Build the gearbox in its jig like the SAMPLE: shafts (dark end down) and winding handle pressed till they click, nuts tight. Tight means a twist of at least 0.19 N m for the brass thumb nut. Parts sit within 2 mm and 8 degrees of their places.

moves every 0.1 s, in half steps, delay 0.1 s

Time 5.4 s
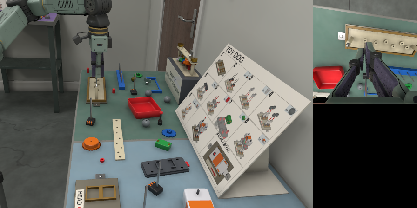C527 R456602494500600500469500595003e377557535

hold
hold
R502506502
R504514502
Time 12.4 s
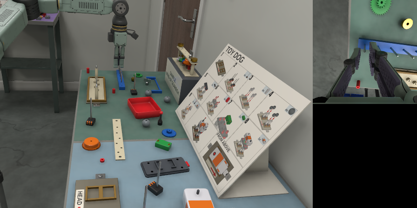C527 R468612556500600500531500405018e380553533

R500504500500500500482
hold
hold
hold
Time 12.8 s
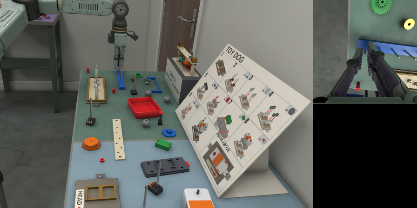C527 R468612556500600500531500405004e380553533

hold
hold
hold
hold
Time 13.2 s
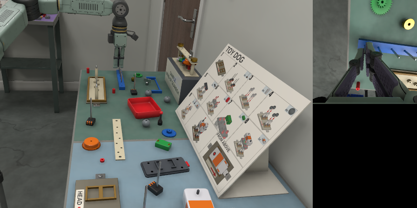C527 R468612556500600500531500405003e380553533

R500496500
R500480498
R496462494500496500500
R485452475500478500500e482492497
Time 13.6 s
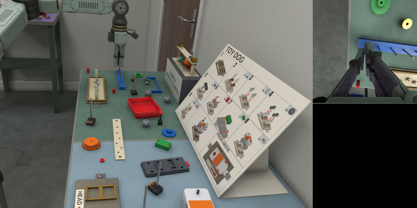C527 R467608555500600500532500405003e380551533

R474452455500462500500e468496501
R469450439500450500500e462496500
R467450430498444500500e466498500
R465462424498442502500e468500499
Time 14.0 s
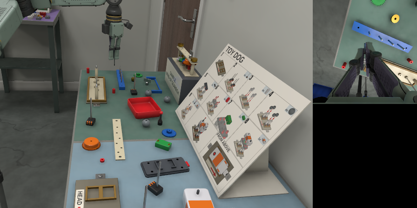C527 R461597543501600501563500422003e372550532

R466476420498444502500e470504501
R463504426498454500500e466518504
R459530438498464500500e462520504
R464540456498476502500
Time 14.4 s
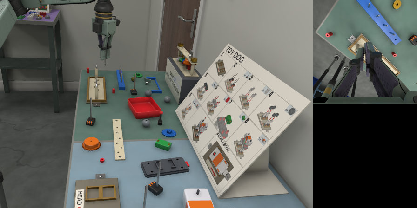C527 R454596529501600501584500446003e366552533

R473538471498484502500
R485534485
R494526496
R500514500
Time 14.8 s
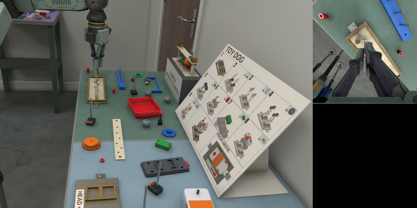C527 R449604524500600500589500455003e360555533

hold
hold
R500506500498500502500
R500512500494500502500
R500516500
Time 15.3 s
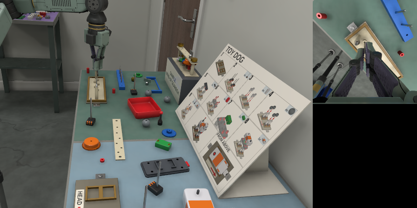C527 R449605524499600500589500454003e361555533

R500518500
R498518500
R498518500
R500518500
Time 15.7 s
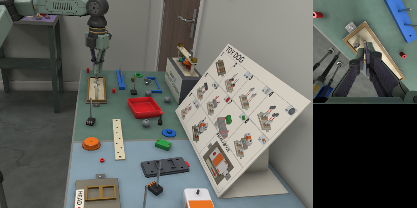C527 R449609524499600498589500454003e360558534

R500518500
hold
hold
hold
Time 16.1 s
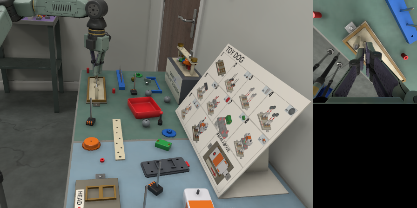C527 R449610524500600498589499454003e360558534

R502510500
R502502500500500502510
R500502500500500502506
hold
hold
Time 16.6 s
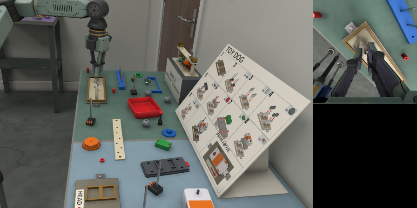C527 R449610524498600498589501454012e361558534

R500496500
R502480500
R502460500
R502448502500506500500
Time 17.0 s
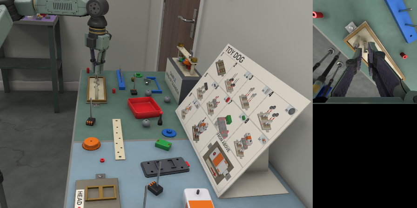C527 R449606524499600498589500454012e361556534

R506446508500516500506
R519452523500534498500
R534464542500552498500
R547486560502556500500
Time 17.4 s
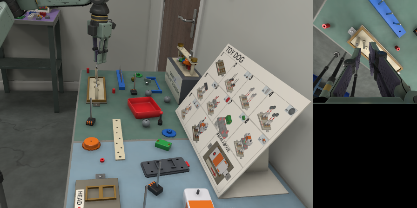C527 R453595529499600498575499434018e366554534

R555506571502550498500
R555522569502544498500
R549532560504540498500
R540534546504536498500
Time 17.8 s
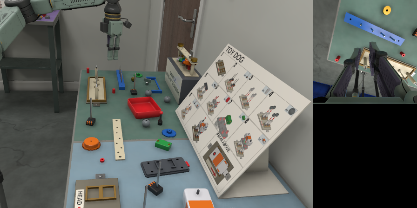C527 R465599543499600499549499413018e378559535

R529530531502532498500
R517522519502524498500
R510514510502514500500
R506506504502506500500
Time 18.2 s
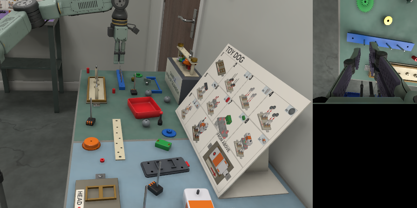C527 R469604548500600499532500405018e381562536

hold
hold
hold
R500504500500512500500
R500508500500522500500
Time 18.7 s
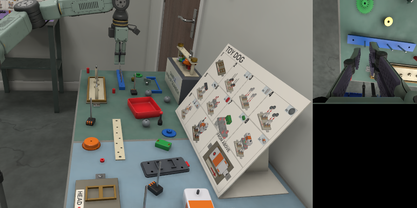C527 R469604548500600500530500405018e382563536

R500516500500518498500
R500522500500512498500
R500524500
R500524500
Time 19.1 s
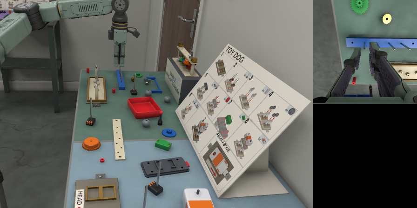C527 R469608548501600500518500402018e381565537

R498522500
R500518500
R500512500
R500504500500500500482
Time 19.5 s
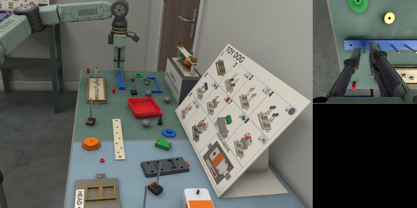C527 R469612548500600500518500402018e381567537

hold
hold
hold
hold
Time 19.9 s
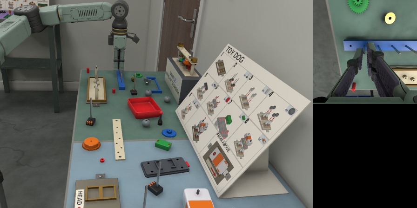C527 R469612548500600500518500402004e381567537

hold
R500500500
hold
R500498500
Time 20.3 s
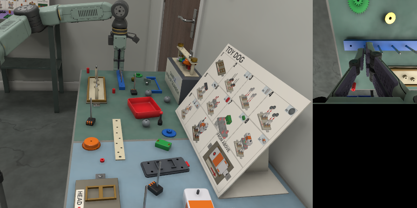C527 R469612548500600500518500402003e381567537

R500482500
R498464498
R483450481500498500500e484456491
R464446462e462444488
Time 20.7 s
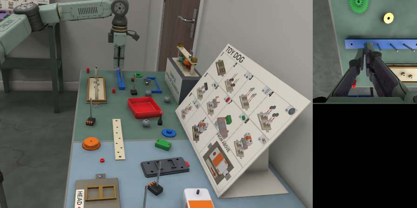C527 R469607547501600500518500402002e379562536

R455444440500498500500
R452446420
R452464410498500502500
R450484410
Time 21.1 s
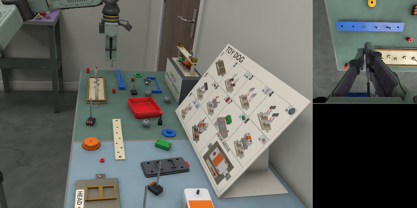C527 R459595533501600501520501402002e369554534

R449510434498502502500
R450528458
R465538478
R482540489
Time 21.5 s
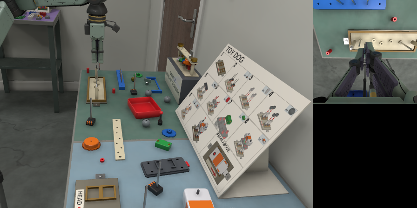C527 R448598520501600501519501402002e360555533

R494532496
R498524500
hold
R500504500
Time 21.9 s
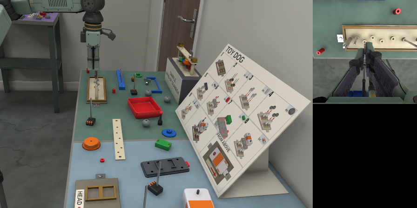C527 R447604519500600500519500402002e359557534

R500500500
hold
R500502500
R500510502
R500518502
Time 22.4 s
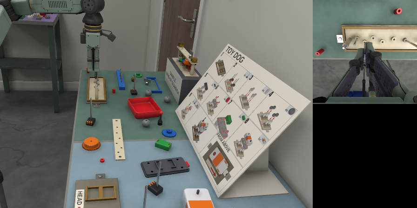C527 R447606520500600500519500402002e359558534

R500520500
R500522500
R500522500
R500522500
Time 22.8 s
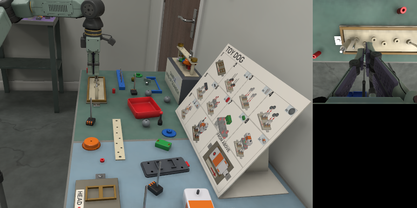C527 R447610520500600501519500402002e358560534

hold
R500516500
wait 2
R500508500
R500502500498502502510
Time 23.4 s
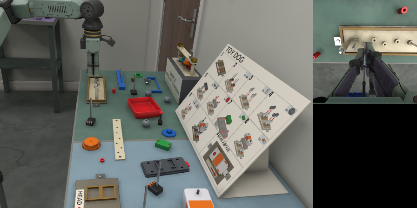C527 R447610520501600501519500402002e358560534

R500502500498502502506
R500502500500500502500
hold
R500496500
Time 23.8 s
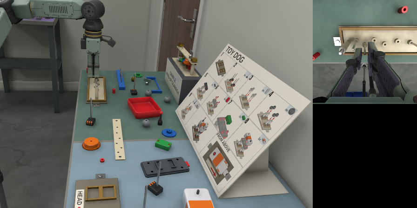C527 R447610520500600500518500402012e358560535

R500480500
R502462500
R510450506
R521448517500500500506
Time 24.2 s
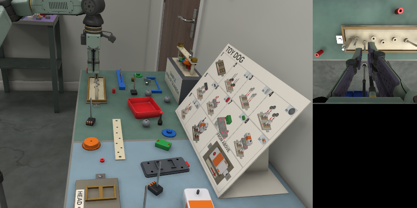C527 R448603520500600500518500402012e360557534

R546452538500498500500
R566462557500496500500
R571490565500496500500
R565520565
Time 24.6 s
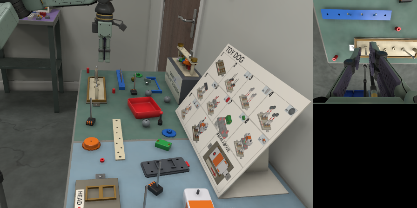C527 R460596531500600499520499402018e372554534

R556536553
R543536534502504498500
R529530521
R519522513502504498500
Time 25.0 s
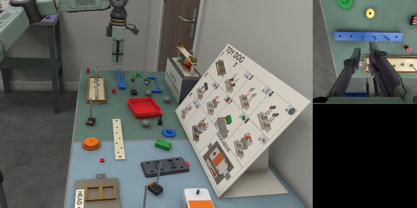C527 R470603540500600499519499402018e381558535

R508512506
R502504502
hold
hold
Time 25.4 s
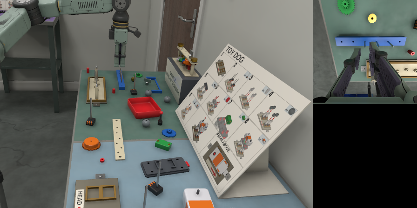C527 R471604540500600500518500402018e382559535

R500512500
R500524500
R500530500
R500528498
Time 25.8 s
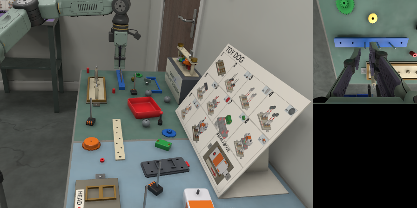C527 R471608540500600500518500402018e381561535

R500522498
R500520500
R500512502
R500504500500500500482
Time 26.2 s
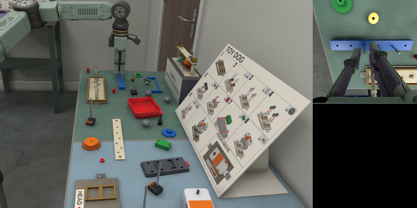C527 R471612540500600500518500402018e381562536

hold
hold
hold
hold
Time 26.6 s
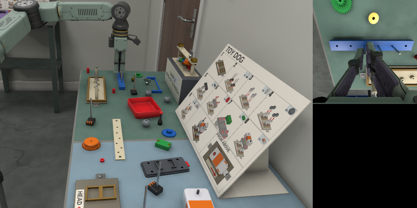C527 R471612540500600500518500402004e381563536

hold
R500500500
hold
R500498500
